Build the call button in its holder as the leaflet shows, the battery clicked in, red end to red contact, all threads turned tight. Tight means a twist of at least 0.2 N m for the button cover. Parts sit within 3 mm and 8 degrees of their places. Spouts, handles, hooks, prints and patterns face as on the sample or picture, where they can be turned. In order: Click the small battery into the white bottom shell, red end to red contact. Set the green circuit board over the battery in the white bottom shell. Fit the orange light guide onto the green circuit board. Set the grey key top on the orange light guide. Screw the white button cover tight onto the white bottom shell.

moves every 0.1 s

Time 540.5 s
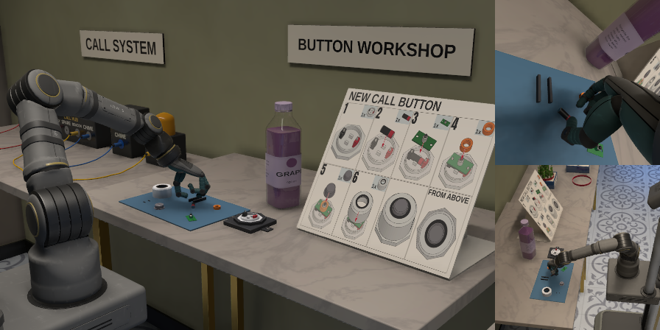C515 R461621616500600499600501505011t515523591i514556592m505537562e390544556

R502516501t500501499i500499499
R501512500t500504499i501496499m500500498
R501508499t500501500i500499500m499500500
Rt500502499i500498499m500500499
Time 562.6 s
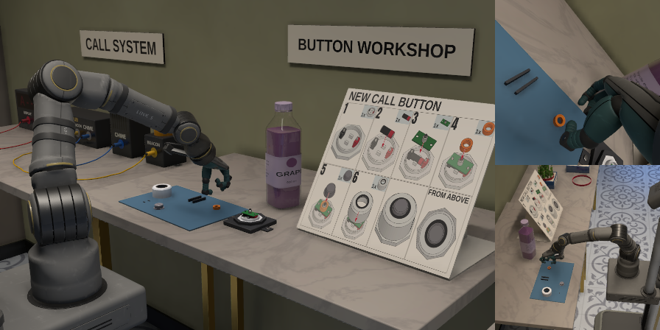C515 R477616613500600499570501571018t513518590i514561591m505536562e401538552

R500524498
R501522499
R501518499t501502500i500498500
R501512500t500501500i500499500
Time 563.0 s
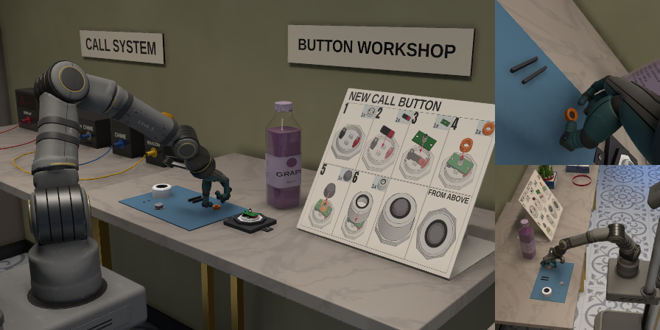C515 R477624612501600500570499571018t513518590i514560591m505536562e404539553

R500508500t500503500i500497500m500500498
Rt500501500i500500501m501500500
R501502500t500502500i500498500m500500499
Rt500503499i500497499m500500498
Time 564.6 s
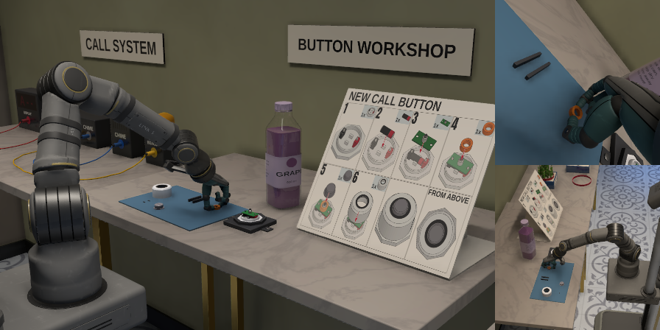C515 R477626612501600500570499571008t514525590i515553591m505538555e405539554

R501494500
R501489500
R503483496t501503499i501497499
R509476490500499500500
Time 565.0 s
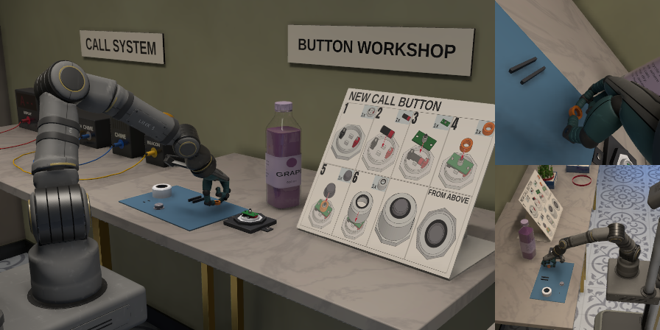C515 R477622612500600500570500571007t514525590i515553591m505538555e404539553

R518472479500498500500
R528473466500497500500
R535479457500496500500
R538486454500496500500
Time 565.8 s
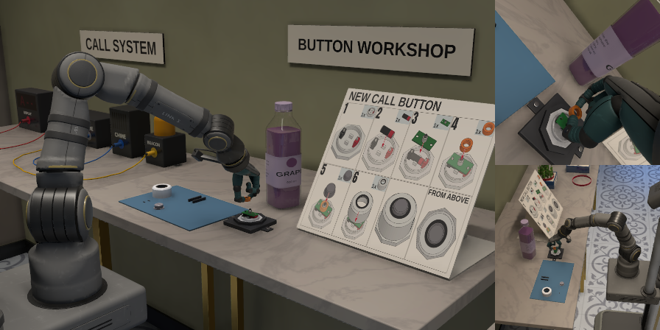C515 R497613588500600500564500577007t515525590i515553591m505538555e415533542

R509508489500498500500
hold
hold
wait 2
R501501500500500499500
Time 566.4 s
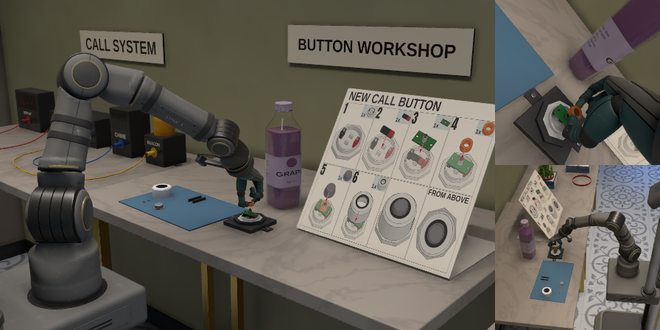C515 R498615586500600500563500578007t515525590i515553591m505538555e417533543

R500503499501500498500
R500505499501500497500
R500506499
R500506500e500502504
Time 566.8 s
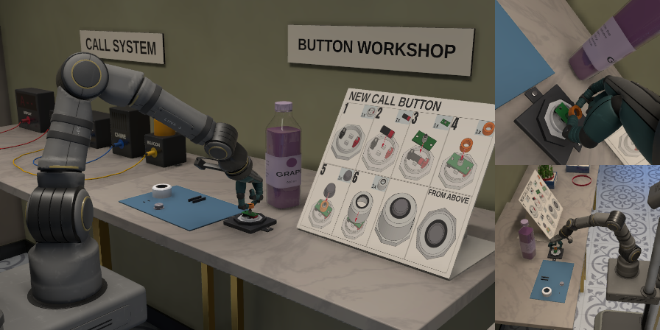C515 R498617586503600501563497577007t515525590i515553591m505538555e418533542

R500506500
R500506500
R501506499
R501506500e500504508
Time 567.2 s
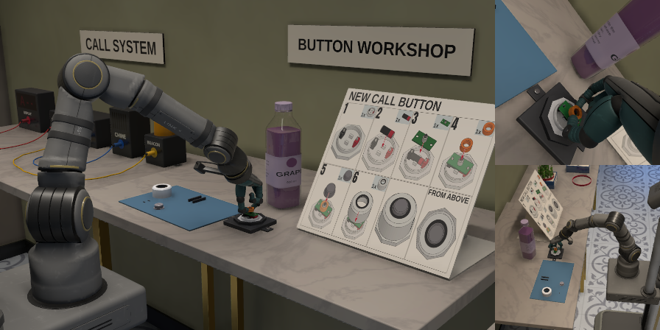C515 R498619586503600501563497577007t515525590i515553591m505538555e418534543

R500507500e499505510
R500506500
hold
R501500500
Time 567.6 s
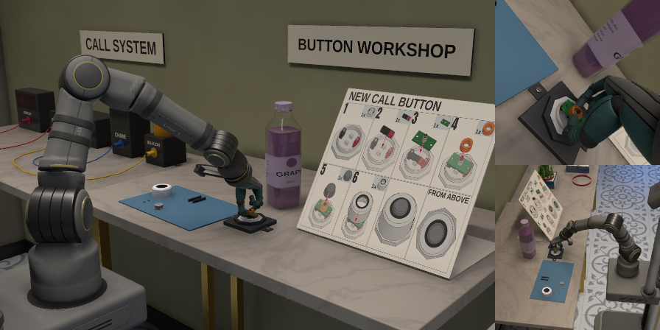C515 R498620586503600501563497578007t515525590i515553591m505538555e417535546

hold
hold
R500500500
hold
hold
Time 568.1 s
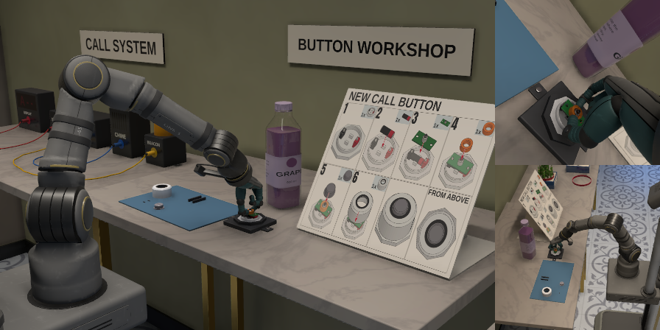C515 R498620586503600501563497578007t515525590i515553591m505538555e417535546

Rt500501500i500498499
Rt500501500i500499500
Rt500499500i500501500
Rt500498500i500502500
R501500500t500497500i500503500
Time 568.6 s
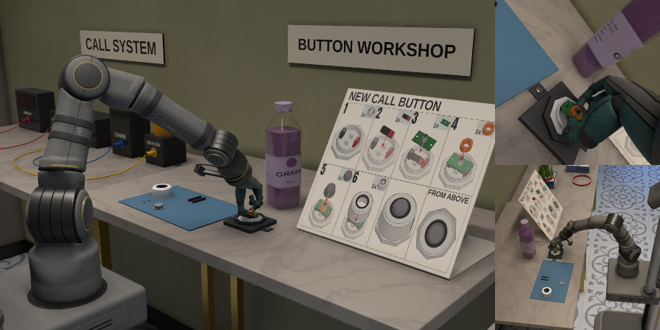C515 R498620586503600501563497578009t515524590i515554591m505538555e417535546

Rt500497501i500503500
Rt499495500i499505500m500499502
Rm500499504
Ri499503500m500499506
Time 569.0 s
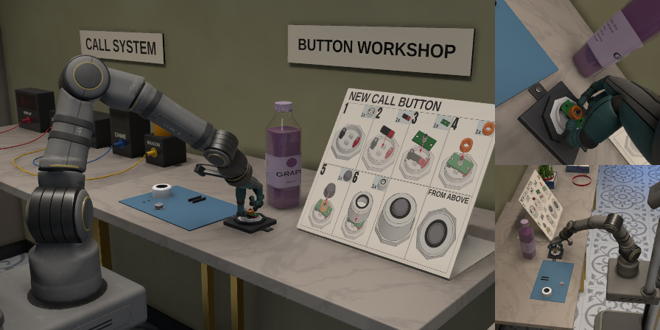C515 R498620586503600501563497578016t514519590i514559591m505536558e417535546

Rt500499500m500500505
hold
Ri500501500m500500502
R500498500m500500501
R500496499
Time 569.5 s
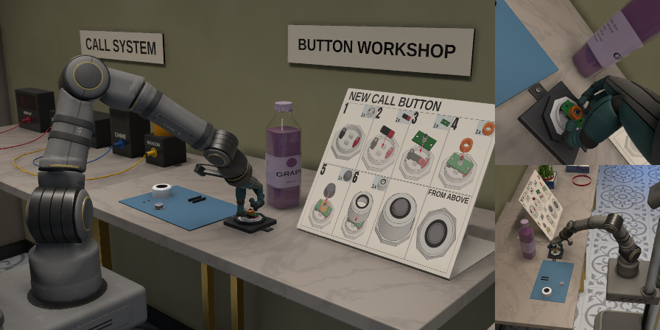C515 R498620586503600501563497578017t514518590i514560591m505536562e417535546

R501493500500500501500
R501489500499500502500
R497485502499500503500t499496500i499504500
R487483507499499502500
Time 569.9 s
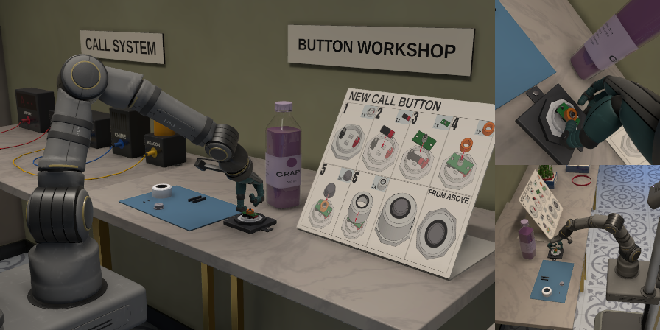C515 R498617586501600500563499578018t514518590i514561591m505536562e416535545

R474483513
R461486520500499501500i500501500e478489476
R452488524500499501500e474490475
R447492526500498501500e470494481
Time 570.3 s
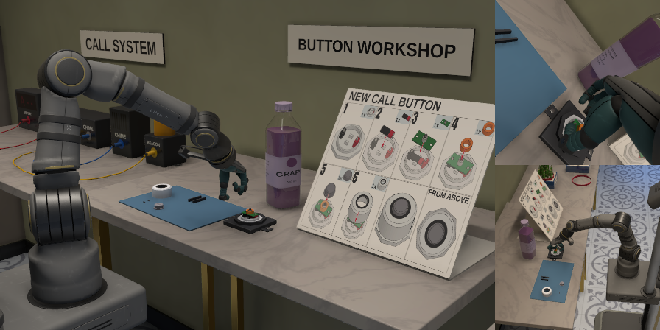C515 R486611592500600500562500578023t513515590i513564591m505536562e409531538

R444494527
R443496529500498500500
R443497529500498500500
R444498529500498500500
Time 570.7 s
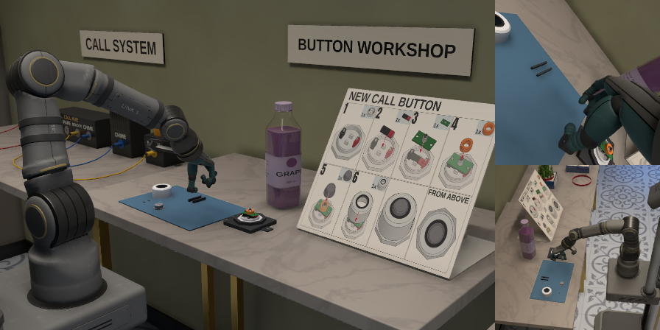C515 R469610601500600500561500579023t513515590i513564591m505536562e395532537

R446501527e457515504
R450503525500498500500e462516504
R456504522e469514502
R464506518500498501500e478511501
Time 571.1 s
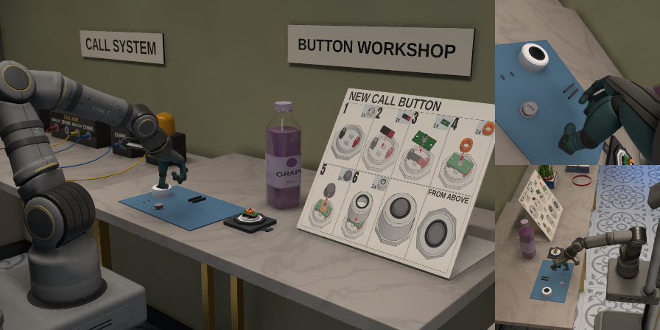C515 R448610611501600500559500580023t513515590i514564591m505536562e381537538

R472507514500498501500e485508501
R482508509e492505501
R489507505e496503501
R496505502
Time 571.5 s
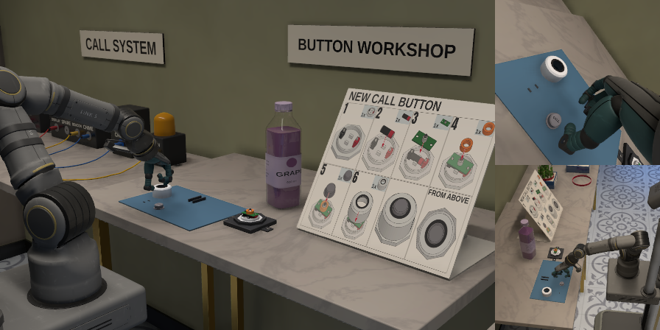C515 R440613615500600500558500581023t513515590i514564591m505536562e377540538

hold
hold
hold
R502507500
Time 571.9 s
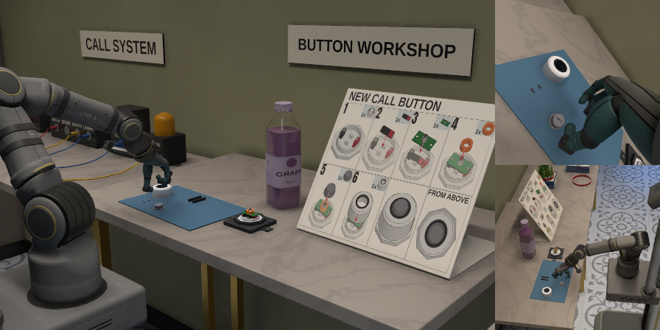C515 R440614615500600500558500581023t513515590i514564591m505536562e377540538

R502515500
R502522500
R502524499
R501522499
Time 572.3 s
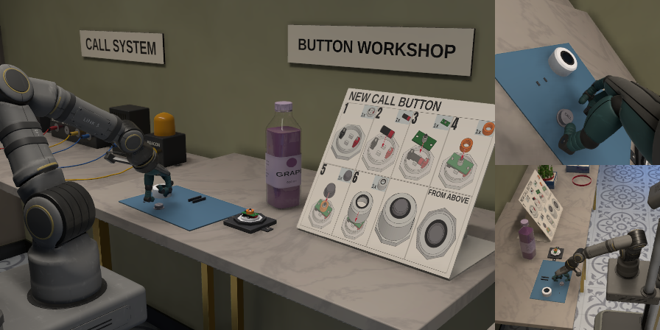C515 R440621615500600500558500581023t513515590i514564591m505536562e380539540

R501518500t500502500i500497500
R501513500t500501500i500498500
R501508500t500504500i500496499m500500498
R501504499t501500500i500499500m500500501
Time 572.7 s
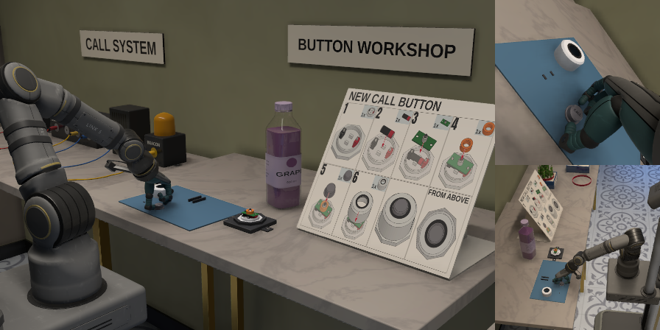C515 R440626615500600500558500581020t513517590i514561591m505537561e383538542

Rt500502500i500498500m500500499
Rt501500500i500500501m500500501
Ri500498500
Rt500503500i500496499m500500498
Rt500504500i500495500m500500501
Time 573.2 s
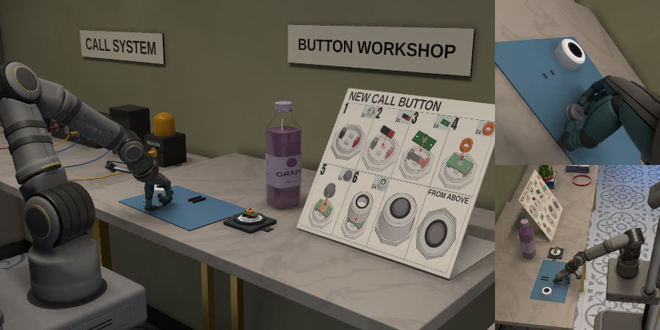C515 R440626615500600500558500581018t514517590i514559591m505536562e383538542

Rt500504500i500495500m500500501
Rt501504500i501496501
Ri501495500
Rt500499500i500499500
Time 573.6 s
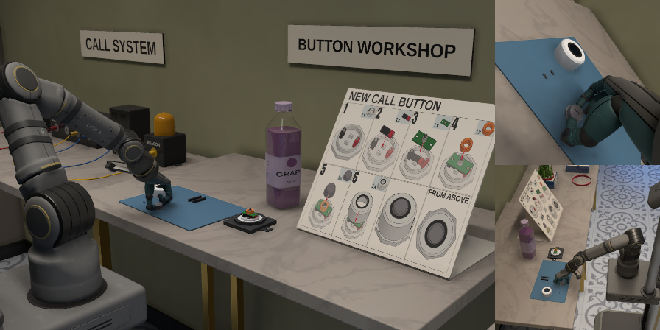C515 R440626615500600500558500581012t514522591i515555592m505536563e383538542

Rt500500499i500497498m500500499
Rt500502499m500500497
R501500500
Rt500504499i501496499m500500497
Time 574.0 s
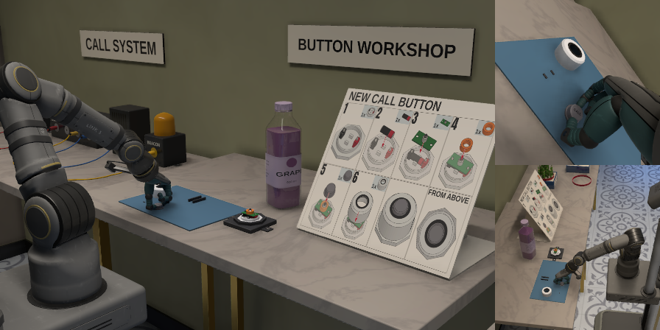C515 R440626615500600500558500581011t514522590i515554591m505536560e383538542

Rm500500497
hold
Rm500500497
R501500500
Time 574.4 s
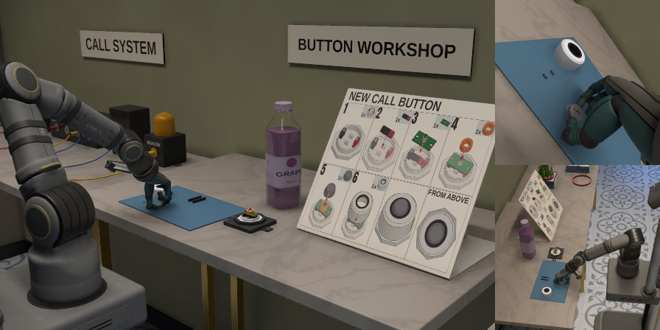C515 R440626615500600500558500581010t514523590i515555592m505537557e383538542

R501498500
R501496500m500501498
R501492500
R502487499
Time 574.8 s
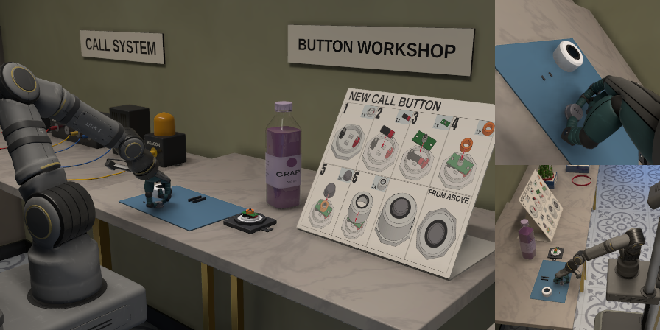C515 R440624615500600500558500582010t514523590i515554592m505537555e382538542

R509481496i500494498
R519477491500501500500
R533476484500503500500
R544478478500504500500e515492496
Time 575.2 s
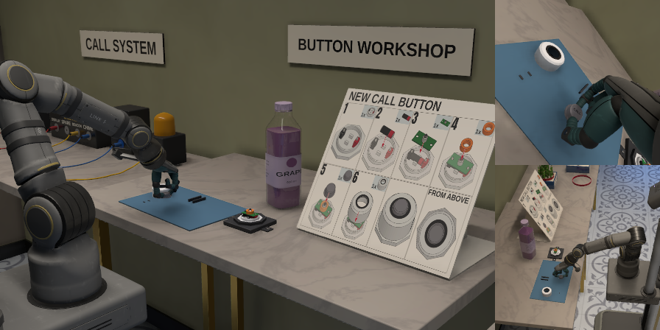C515 R447616612500600500560500580010t514523590i515554592m505538554e383537539

R552482475500504500500e522491499
R556485473500504500500
R558489472500505500500
R558492471500505500500
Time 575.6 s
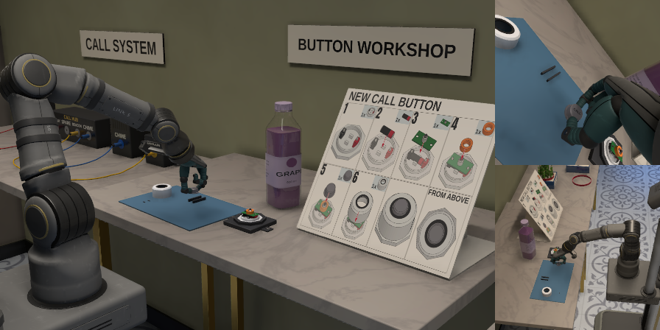C515 R467611602499600500564500577010t514523590i515554592m505538554e392533539

R558494472500505499500
R557497472500504499500e537495501
R554499474500504499500e533499506
R549501476500504500500
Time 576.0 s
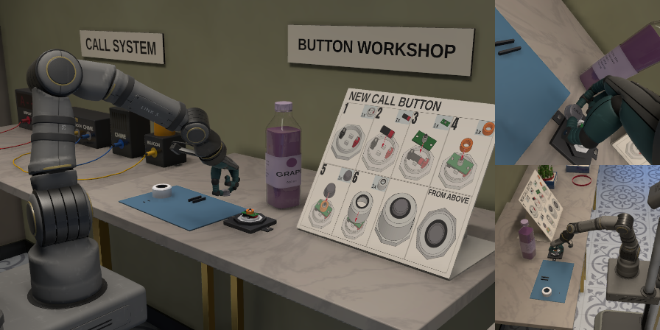C515 R486610593500600500567500574010t514523590i515554592m505538554e405531539

R542504479500505500500
R535506483500505500500
R525508488500504500500
R516508492500503500500
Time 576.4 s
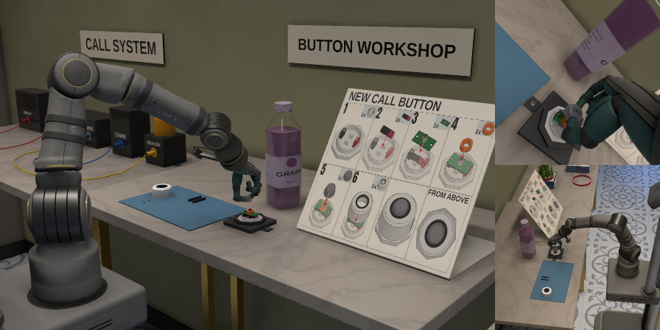C515 R497613587500600500571500570010t514523590i515554592m505538554e413533544

R508506495
hold
hold
R501500500
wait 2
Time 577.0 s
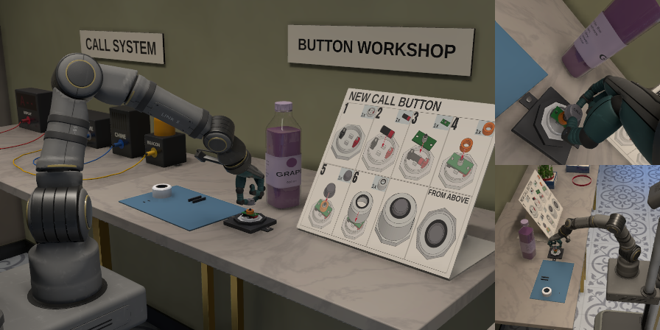C515 R499614586500600500572500569010t514523590i515554592m505538554e414534545

R500500500500501500500
R500501499502507499500
R501502498503512498500
R501503498503512498500
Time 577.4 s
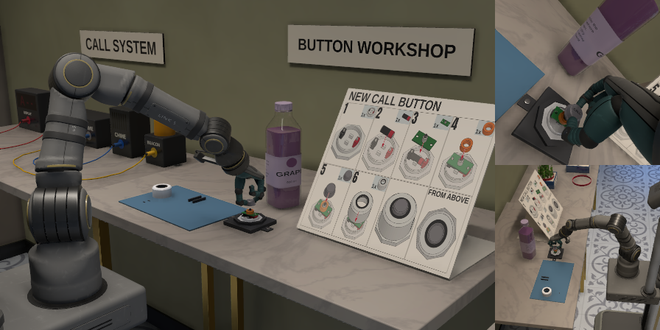C515 R499614586501600502578498563010t514523590i515554592m505538554e413534545

R501504499
R500505499
R500506500
R501505500
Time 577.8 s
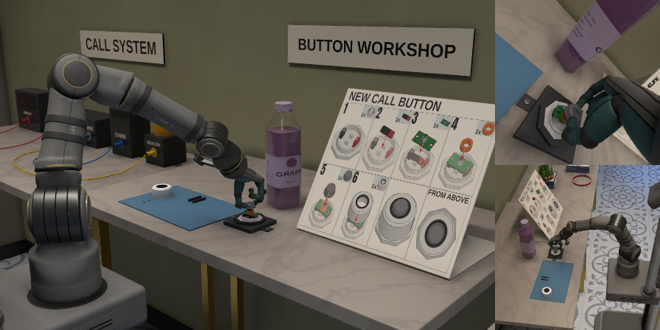C515 R499616586502600503580496560010t514523590i515554592m505538554e412534545

R501505500
R501505500
R500505500
hold
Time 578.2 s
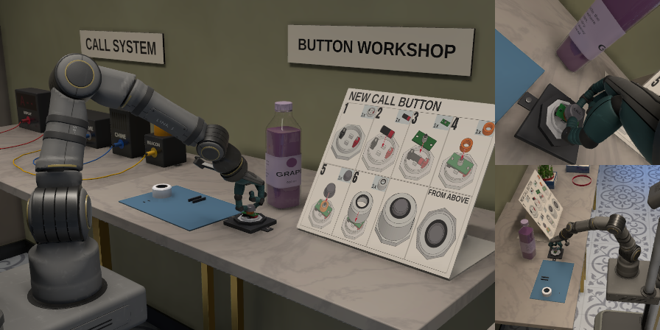C515 R499618586502600503580496560010t514523590i515553592m505538554e413534546

R500502499
R501500500
hold
hold
hold
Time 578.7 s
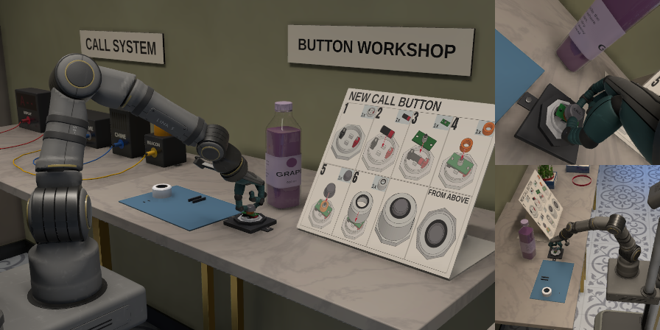C515 R499618586502600503580496560010t514523590i515553592m505538554e413534546

hold
hold
hold
hold
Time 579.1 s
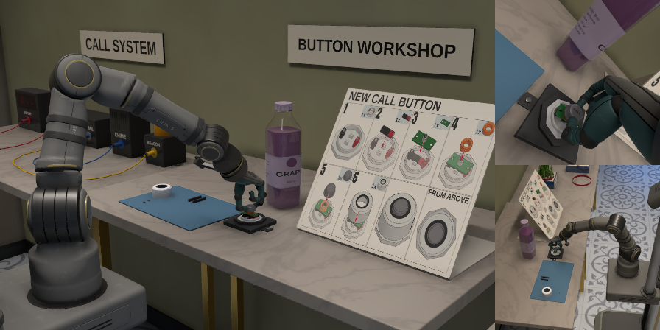C515 R499617586502600503580496560010t514523590i515553592m505538554e413534546

hold
hold
hold
Rt500502499i501496498
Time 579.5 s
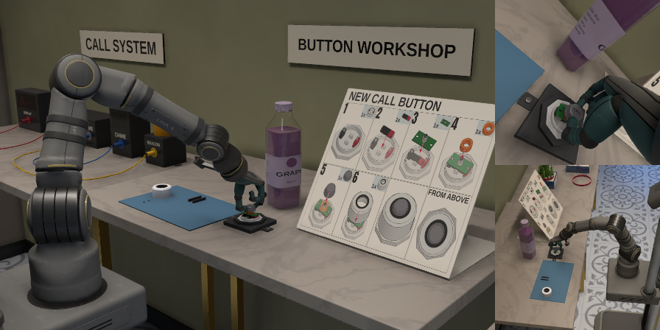C515 R499617586502600503580496560010t514523590i515553592m505538554e413534546

Rt500501500i500499500
R500500499t500499500i500501500
Rt500498500i500501500
Rt500497500i500502500
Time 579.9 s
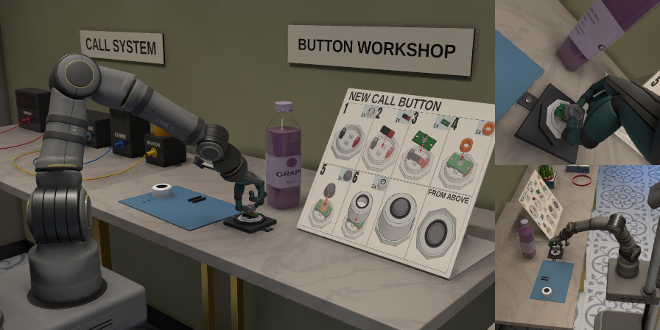C515 R499617586502600503580496560011t514522590i514555592m505538554e413534545

R501500500t500497500i500502500
Rt499494500i499507499m500500501
Rt499493500i499508499m500499504
Rt499495500m500499506
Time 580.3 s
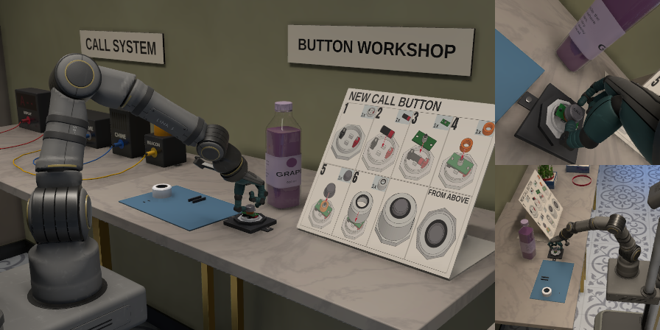C515 R499618586502600503580497560020t514516590i514561591m505537556e413534545

Rm500499506
Rm500500504
hold
R500499500m500500501
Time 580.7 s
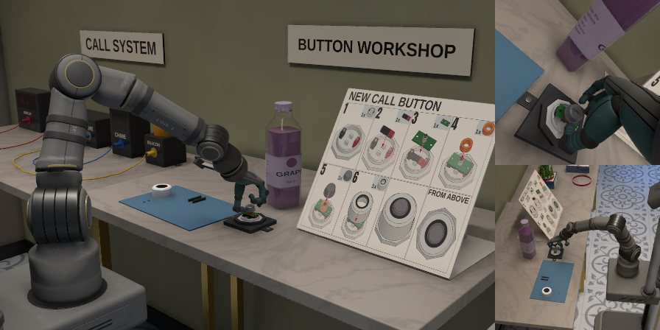C515 R499617586502600503580497560023t513514590i514564591m505536561e413534546

R500497500m500500501
R500495500
R501491500498500501500
R500486502497499502500t500498500i500503500
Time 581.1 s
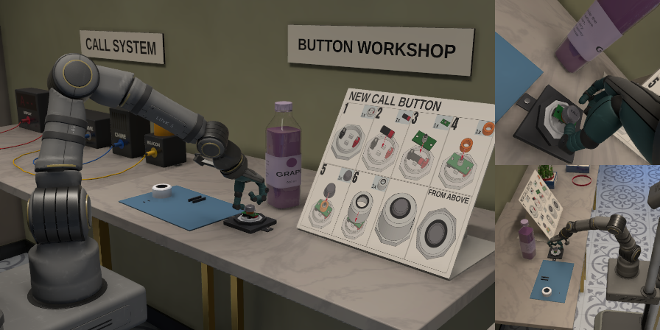C515 R499615586502600502580498560023t513514590i514564591m505536562e412534546

R493482508497497502500t499496500i499505500
R483480516498494501500t500498500i500503500
R471480527499490501500t499494503i499507504
R461482535500486501500t500490509i500511511
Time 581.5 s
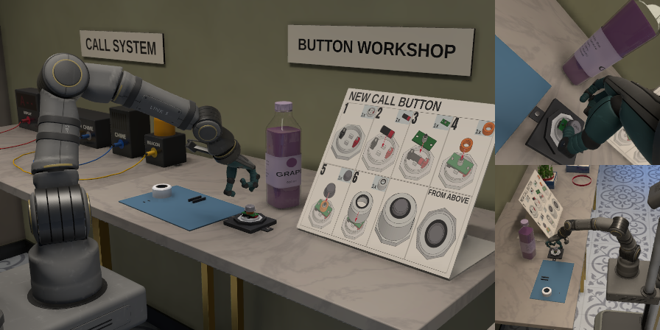C515 R493609591500600500576500565029t513511591i513569592m505536562e407534546

R455486541500484500500t500487513i500514514
R453489543500484500500t500489511
R452492544500484500500t502493506
R452493544500484501500t500498501i500499500
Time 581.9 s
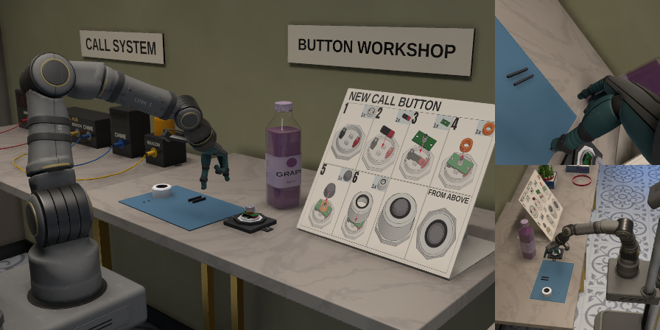C515 R475605608501600499560500580051t514496605i513583606m505536562e400534543

R451495544500484501500t500499500
R451497545500484501500
R452499545501484500500
R452500544501484500500
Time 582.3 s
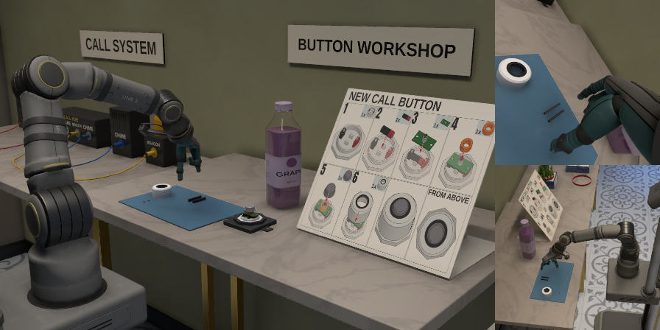C515 R460604622500600499546501589051t513496604i513582605m505536562e396535545

R455501541501484500500
R458502538500484501500
R465504532500484501500
R472506526500484501500
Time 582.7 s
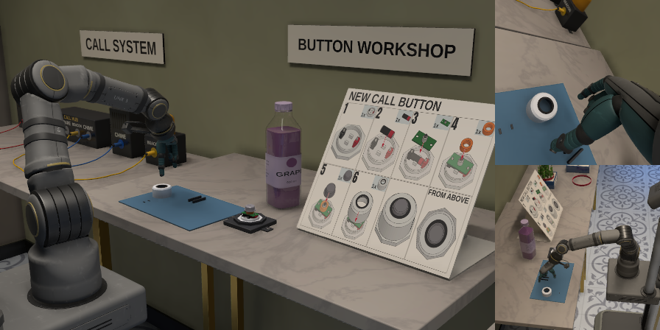C515 R443605637500600499525501597051t513496604i513583605m505536562e394538549

R480507519501486500500
R487507512501489500500
R494505506
R498503502500497501500
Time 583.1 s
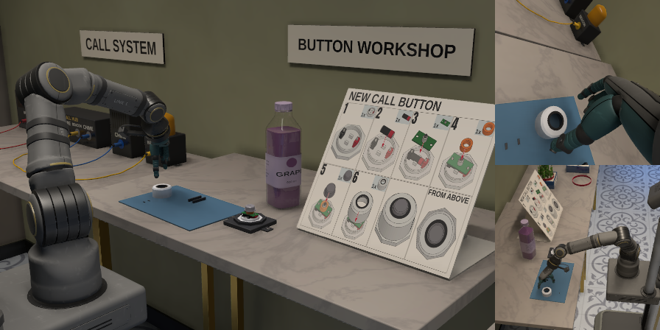C515 R438607641501600500514500599051t513496604i513583605m505536562e396539552

hold
hold
hold
Ri500501500m500500501
Rt500498500i502502500m499501510
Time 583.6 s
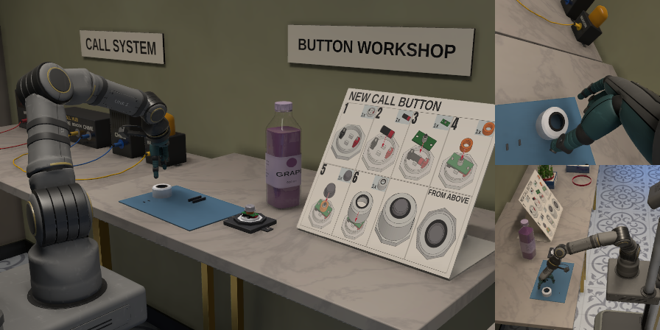C515 R438607641500600500513500599051t513496604i513583605m505536563e396539552

Rt500496500i505504500m499511528
Rt500495499i506505499m499535539
Rt500496499i506504499m501546533
Rm501543516
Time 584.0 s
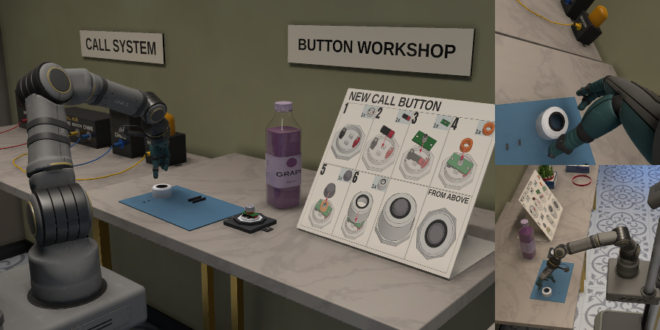C515 R438607641500600500513500599075t513491604i519586605m505571605e396539552

Rm501526503
Rt500499500m500512500
Rm500505500
hold
hold
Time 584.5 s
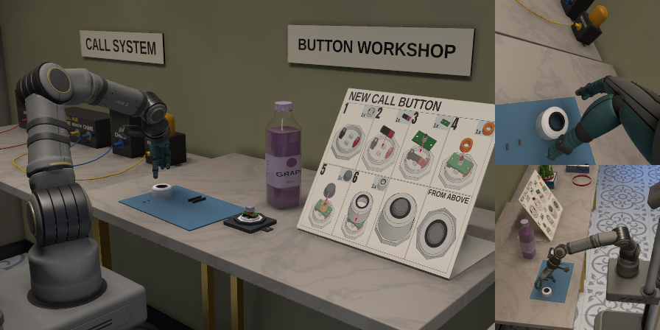C515 R438607641500600500513500599081t513490603i520586605m505590605e396539552

R501507500t500504501i500497500m500495500
R502515500i500497500
R502522500t500505501i500498500
R501524501t500504501i500504499m501500500
